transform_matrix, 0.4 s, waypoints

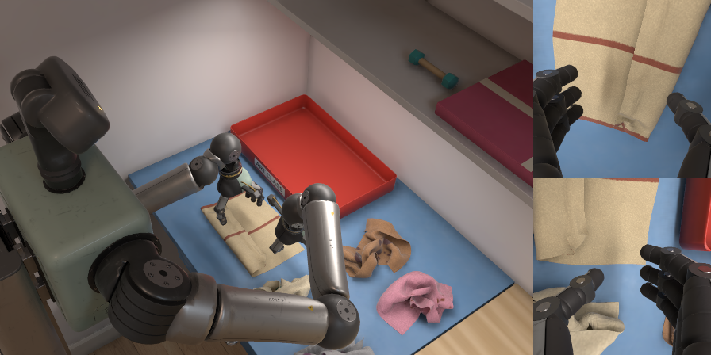R 535 -18 90, 17 33 -93, 98 8 21, 37, tips 0 -28 145, 23 27 147, 0 27 147, -23 27 147. L 500 158 74, 10 -5 -99, -99 -9 -10, 90, tips 0 57 146, 23 -52 147, 0 -50 147, -23 -50 147. Base. Camera -92 -763 1349, 41 55 -73, 81 -59 1
right matrix: -0.139 0.975 0.172 0.535 0.941 0.076 0.330 -0.018 0.309 0.207 -0.928 0.090; gripper: 0.037; thumb: 0.000 -0.028 0.145; index: 0.023 0.027 0.147; middle: 0.000 0.027 0.147; ring: -0.023 0.027 0.147
left matrix: 0.088 -0.991 0.103 0.500 -0.994 -0.094 -0.050 0.158 0.060 -0.098 -0.993 0.074; gripper: 0.090; thumb: 0.000 0.057 0.146; index: 0.023 -0.052 0.147; middle: 0.000 -0.050 0.147; ring: -0.023 -0.050 0.147
base: 0.000 0.000 0.000

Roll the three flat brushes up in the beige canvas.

right matrix: -0.374 0.914 0.158 0.543 0.900 0.317 0.298 -0.024 0.222 0.254 -0.941 0.092; gripper: 0.038; thumb: 0.000 -0.029 0.145; middle: 0.000 0.026 0.147
left matrix: 0.042 -0.996 0.084 0.485 -0.999 -0.042 -0.007 0.148 0.010 -0.084 -0.996 0.068; gripper: 0.066; thumb: 0.000 0.045 0.145; index: 0.023 -0.040 0.147; middle: 0.000 -0.039 0.147; ring: -0.023 -0.039 0.147
